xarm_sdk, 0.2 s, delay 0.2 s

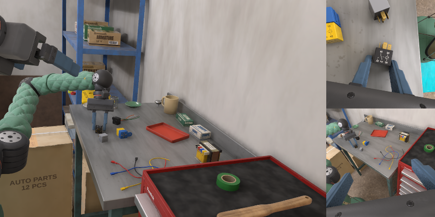R 542 -69 403, 0 88 -47, 100 3 6, 110. L 276 527 16, 22 -38 -90, -87 -49 0, 33. Camera 929 -486 522, -33 89 -31, 92 38 11
right.set_servo_cartesian([541.8, -68.6, 403.0, 172.2, -61.4, 98.7])
right.set_gripper_position(850)
left.set_servo_cartesian([276.1, 526.7, 15.9, -180.0, -26.1, -60.7])
left.set_gripper_position(256)

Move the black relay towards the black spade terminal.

right.set_servo_cartesian([541.5, -65.8, 401.0, 172.7, -61.2, 97.8])
left.set_servo_cartesian([276.9, 526.5, 19.4, -180.1, -26.2, -59.6])
left.set_gripper_position(1)
